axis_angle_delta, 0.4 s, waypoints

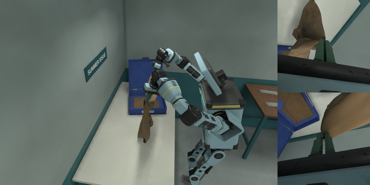R 526 -194 562, 32 0 -95, 1 100 0, 8. L 531 201 567, 33 0 -94, 89 32 32, 3. Base. Camera 426 1208 1292, 13 -82 -55, -99 -16 1

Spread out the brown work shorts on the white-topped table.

right position: 2.4 -1.0 2.1; rotation: -0.02 -1.00 0.01 6.8; gripper: 0.5
left position: 2.3 0.8 2.0; rotation: -0.06 -0.98 0.19 7.3; gripper: 0.1
base: 0.0 0.0 0.0
